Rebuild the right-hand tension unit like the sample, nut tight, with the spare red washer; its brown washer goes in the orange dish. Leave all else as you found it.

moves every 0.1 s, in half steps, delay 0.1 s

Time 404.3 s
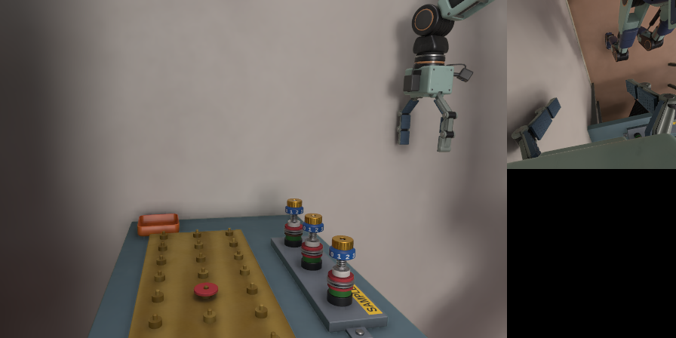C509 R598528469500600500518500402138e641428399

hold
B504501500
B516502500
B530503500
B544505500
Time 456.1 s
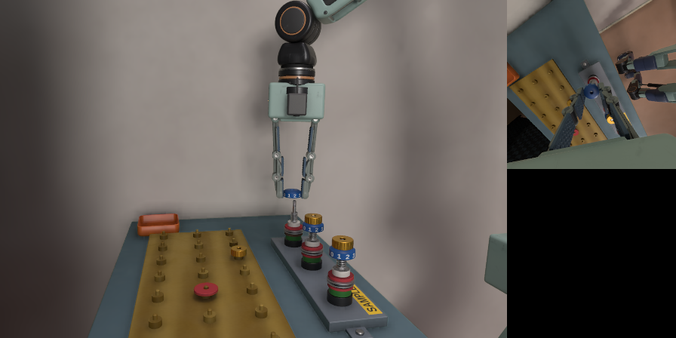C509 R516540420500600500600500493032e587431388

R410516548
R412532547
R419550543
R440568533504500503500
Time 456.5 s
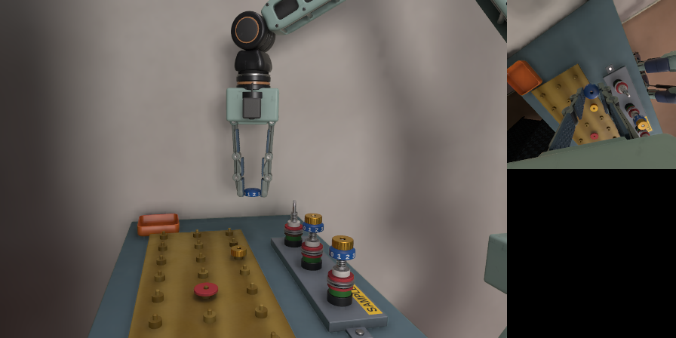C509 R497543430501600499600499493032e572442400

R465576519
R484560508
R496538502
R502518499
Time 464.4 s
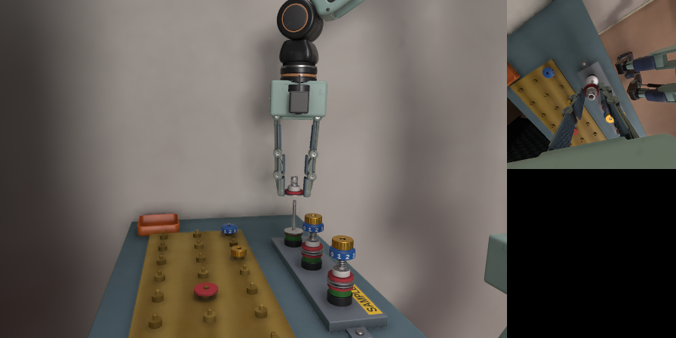C509 R517539419500600500600500493033e589430385

R433502503
R437506503
R444514503
R448522503
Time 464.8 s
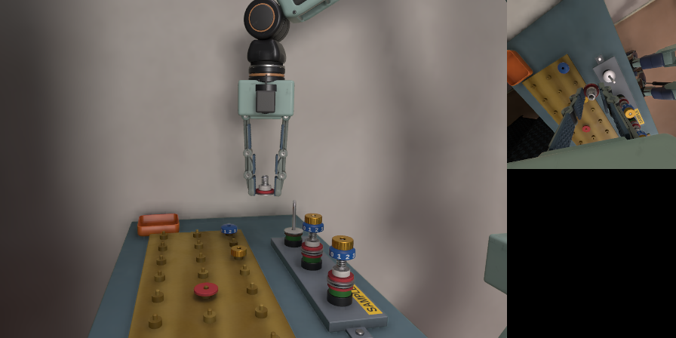C509 R503540419501600500600499493033e580435391

R453530503
R459536502
R468544502
R477550502
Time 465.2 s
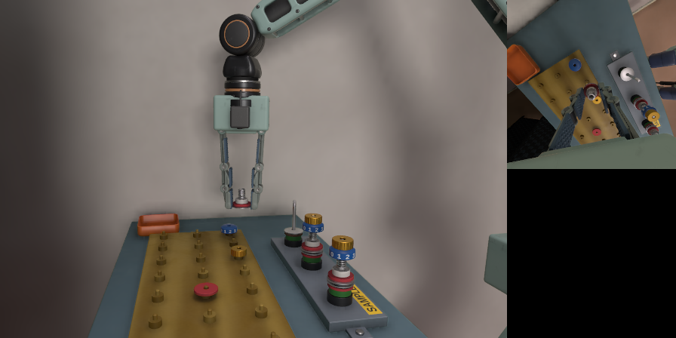C509 R493547420501600500600499493033e570440396

R487552500
R494550501
R498538501
R500524500
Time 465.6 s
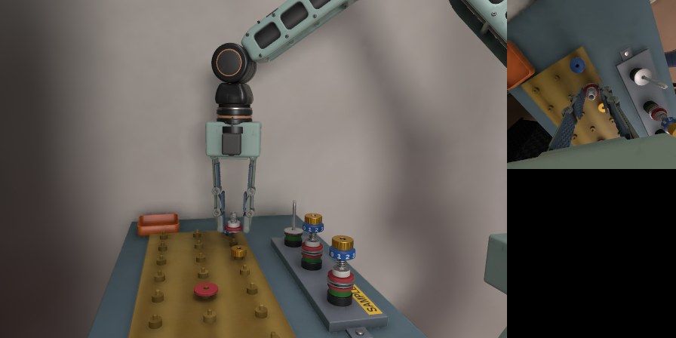C509 R490557420500600500600500493033e564445398

R500510500
hold
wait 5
R499502498
R499504498
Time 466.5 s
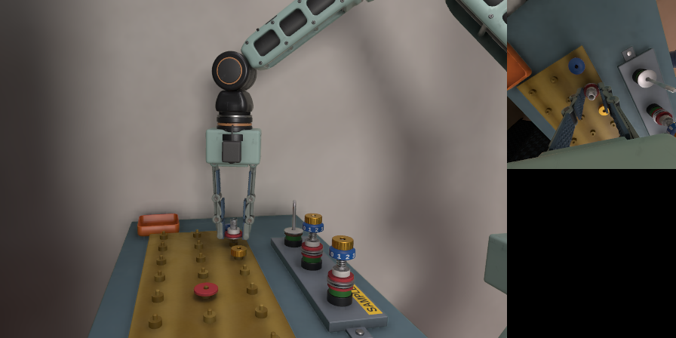C509 R490560420500600500600500493033e563446399

hold
R500504500
R500504500
R500504500
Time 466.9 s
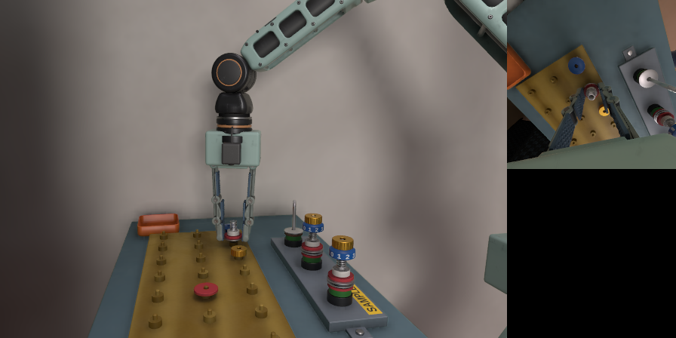C509 R490561420500600500600500493033e563447399

hold
R500504500
R500504500
R500506500
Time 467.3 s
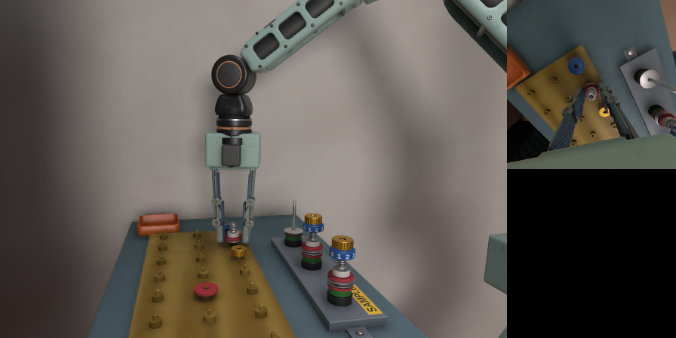C509 R490562420500600500600500493033e563447399

R500506500
R500506500
R500506500
R500500500
hold
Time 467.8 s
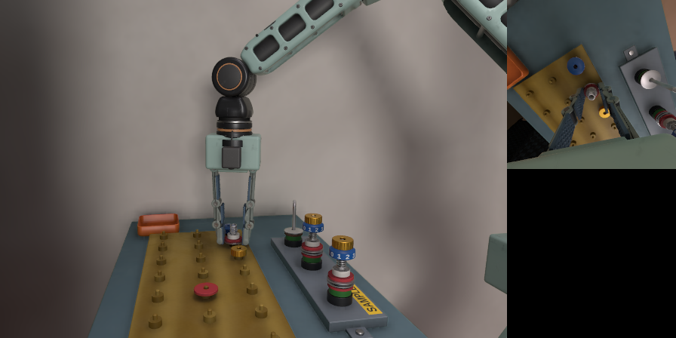C509 R490563420500600500600500493033e562447400

hold
hold
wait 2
R500500500500500500513
hold
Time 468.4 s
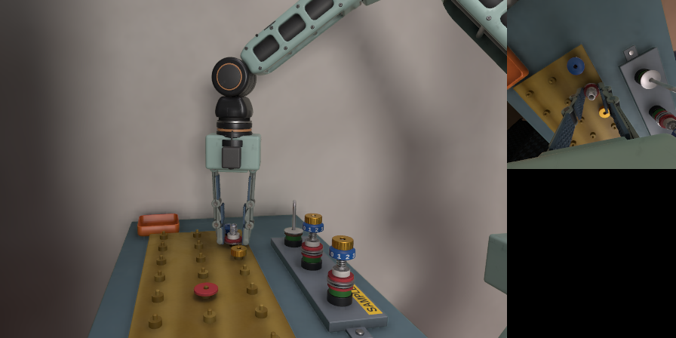C509 R490563420500600500600500493033e562447400

hold
hold
hold
hold
R500480500500500500503
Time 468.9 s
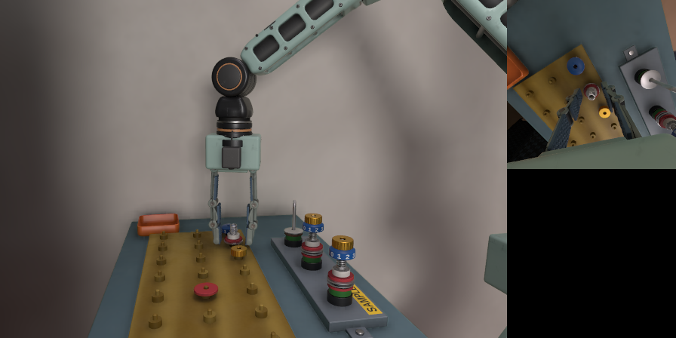C509 R490563420500600500600500493046e562447400

R500456500
R500430500
R506416499
R534422497
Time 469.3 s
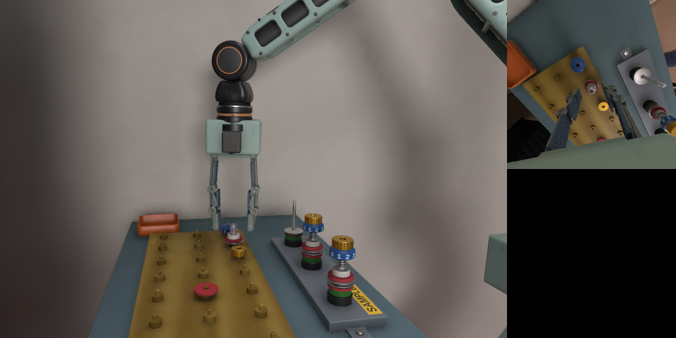C509 R490554420500600500600500493049e566444398

R565434497
R591456496
R602478495
R590500494
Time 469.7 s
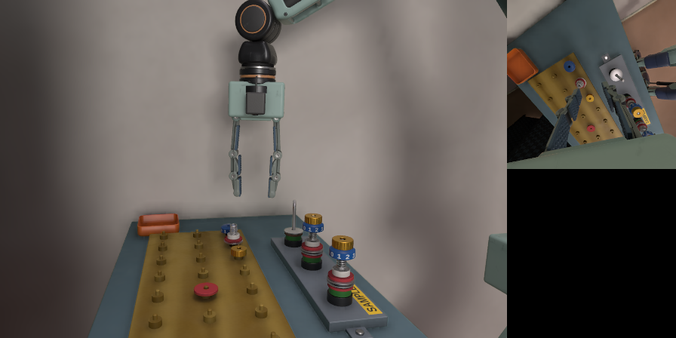C509 R503539419499600501600501493049e579435391

R567516497
R538536500
R513550500
R502560499
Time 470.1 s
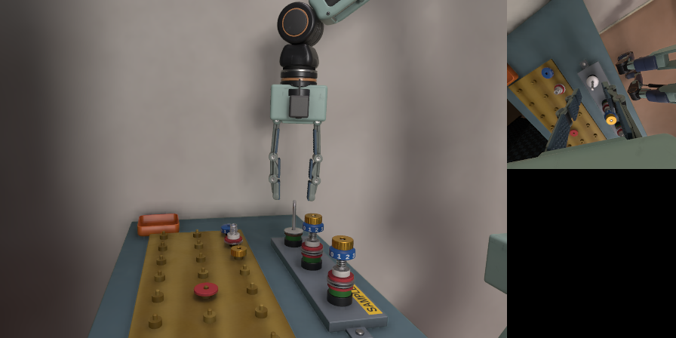C509 R518542419499600500600501493049e589430386

R500564500
R500552500
R500536500
R500518500
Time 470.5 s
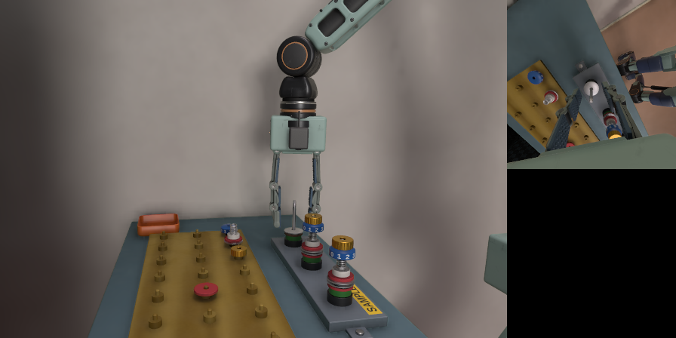C509 R518555419500600500600500493049e583433390

hold
hold
R500498500500500500460
R500500500500500500460
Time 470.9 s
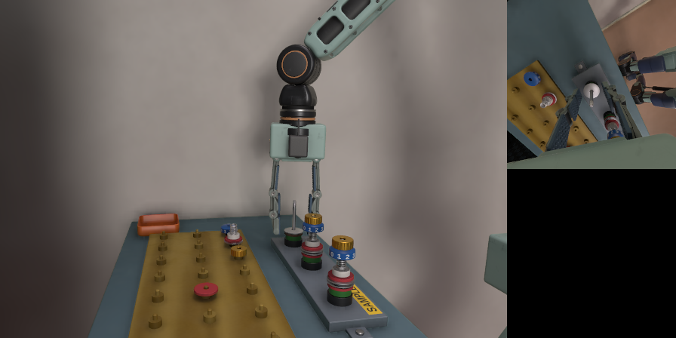C509 R518557418500600500600500493049e582434391

R500500500500500500460
R500500500500500500460
hold
hold
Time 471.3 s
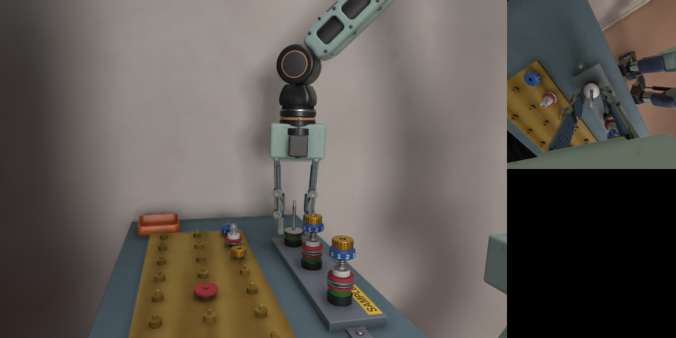C509 R518557418500600500600500493033e582434391

hold
hold
R500478500
R500458500
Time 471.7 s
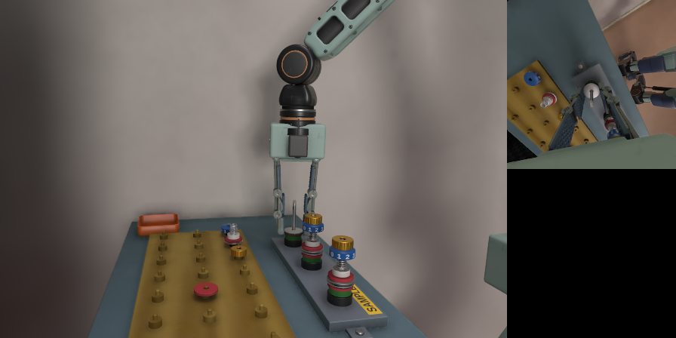C509 R518557418500600500600500493033e582434391

R500454500
R500466500
R500480500
hold
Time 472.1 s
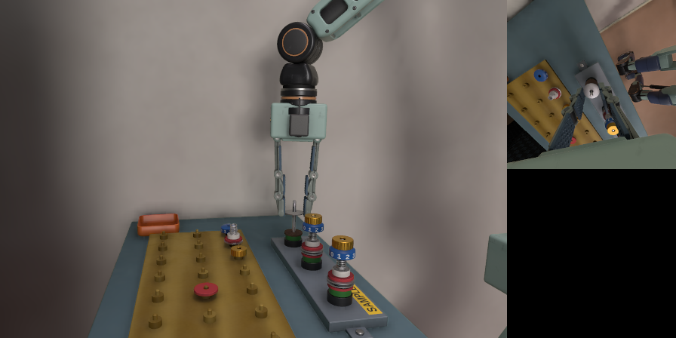C509 R518548419500600500600500493033e586432388

R500500500
hold
hold
R500482500
R500466500
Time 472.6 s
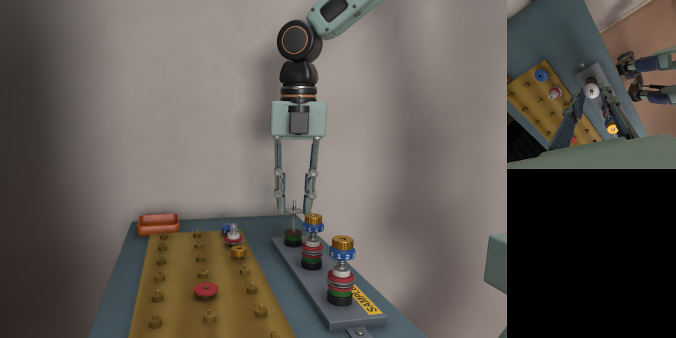C509 R518548418500600500600500493033e586431388

R500458500
R496462495
R478472473
R460484448
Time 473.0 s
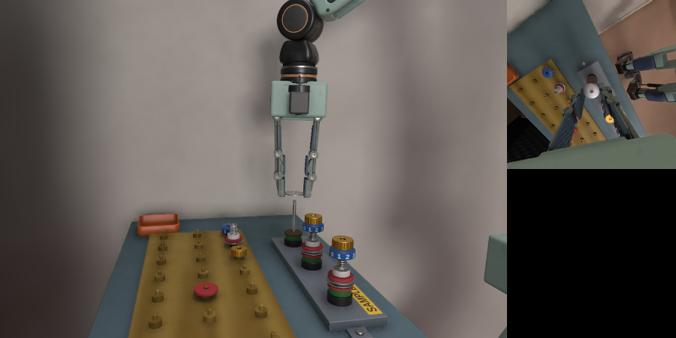C509 R518540418500600500600500493033e589430385

R448496434500500500500
R444506429
R444518429
R446530435
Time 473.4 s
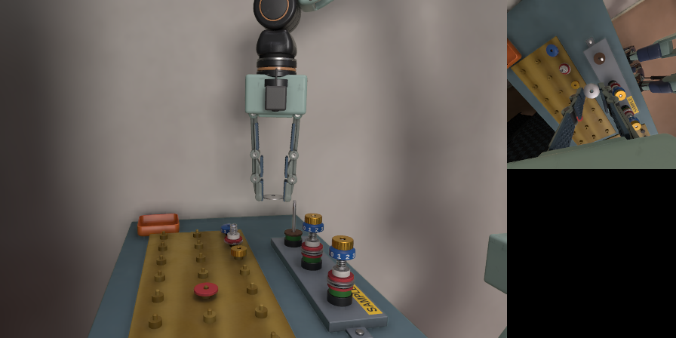C509 R506539403500600501600500493033e584431384

R453548443
R462564454
R476572469
R488570484
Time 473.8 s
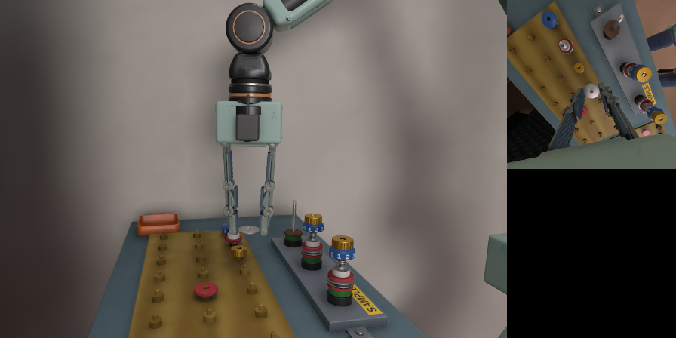C509 R497550391501600500600499493033e573436385

R495552494
R499534498
R502514499
hold
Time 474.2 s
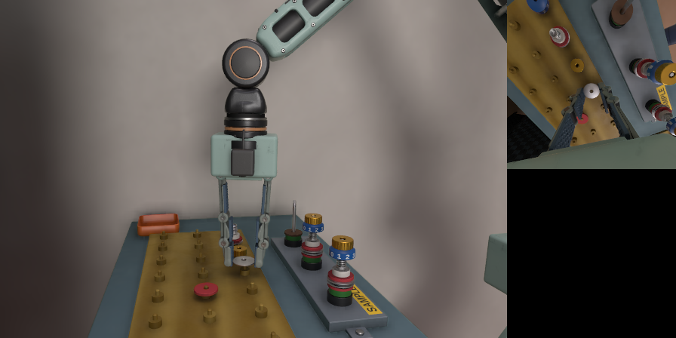C509 R496561390500600500600500493033e567439386

hold
R500500500
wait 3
R501502502
R501504502
R503504501
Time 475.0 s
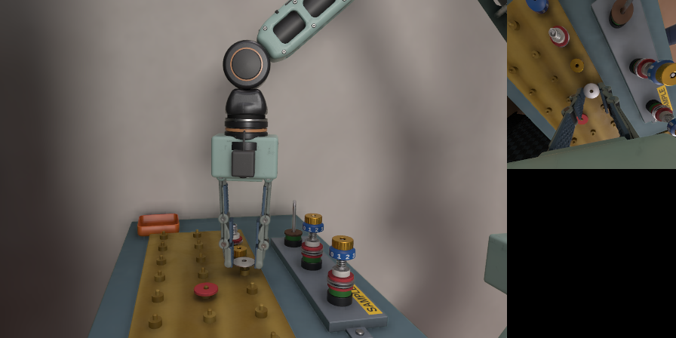C509 R496561390500600500600500493033e567439387

R502504499
R500504500
hold
R500502500
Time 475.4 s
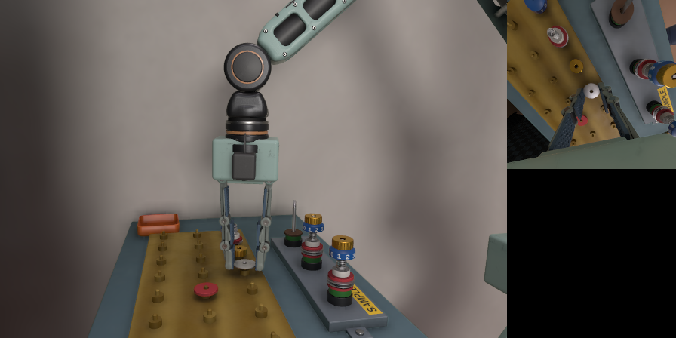C509 R496562390500600500600500493033e567440387

R500504500
R500506500
R500506500
R500506500
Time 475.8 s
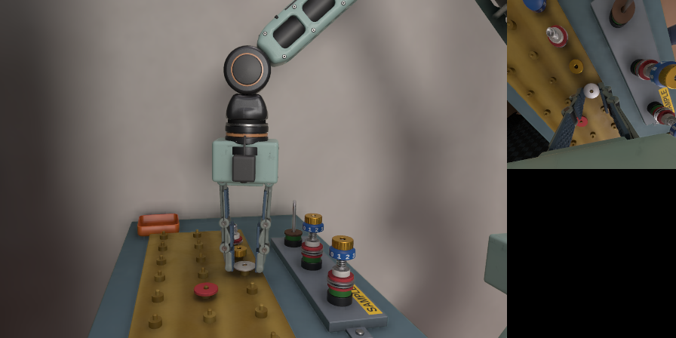C509 R496563390500600500600500493033e566440387

R500506500
hold
R500500500
hold
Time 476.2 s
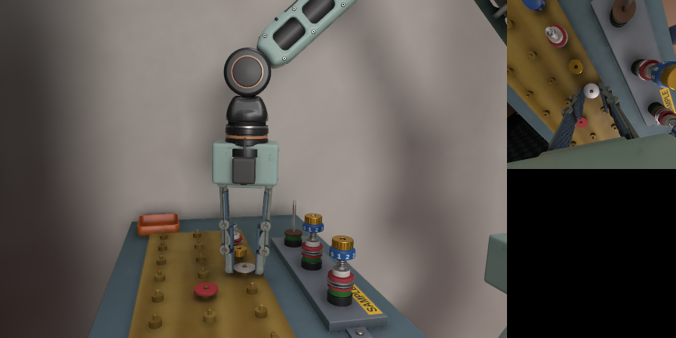C509 R496563390500600500600500493033e566440387

hold
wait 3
R500500500500500500513
hold
hold
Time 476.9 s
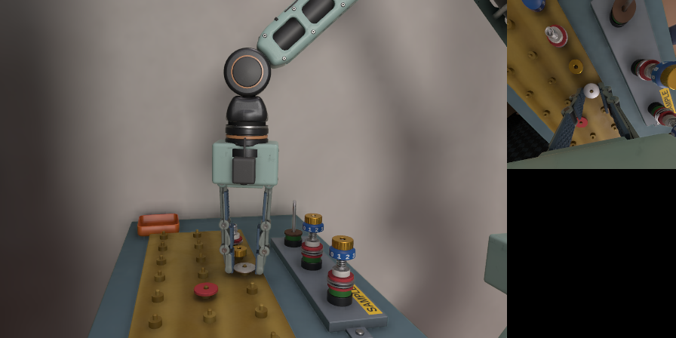C509 R496563390500600500600500493036e566440387

hold
hold
hold
R500480500500510500500
R501458502500520500500
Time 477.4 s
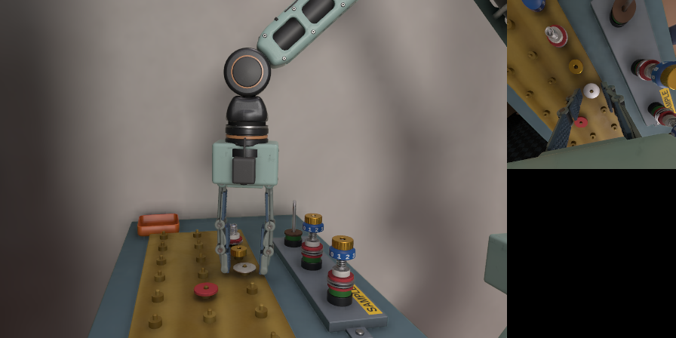C509 R496563390500600500600500492046e566440387

R506434508500528500500
R513422518500534500500
R528422535500538500500
R539434550500538500500
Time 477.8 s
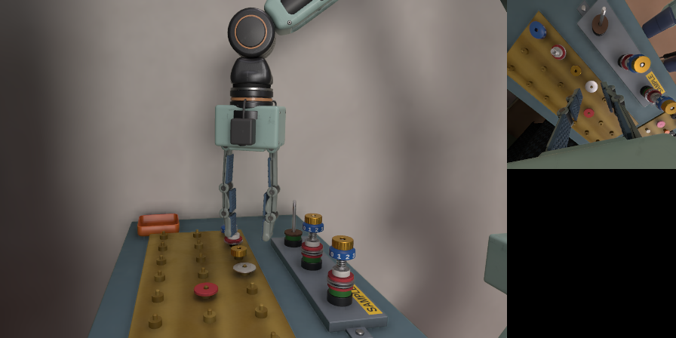C509 R498548393499600500595501469046e573435384

R551452564499538498500
R557470572499538498500
R558488574500538500500
R557500572500538500500
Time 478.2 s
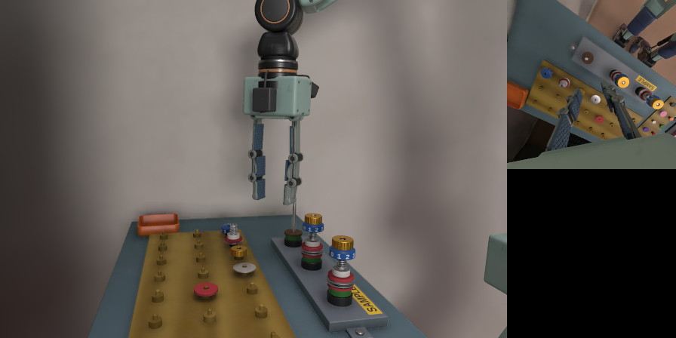C509 R509538407500600500582500443046e584431382

R546512558500538500500
R529526537499538498500
R513540518501538497500
R504554505502536499500
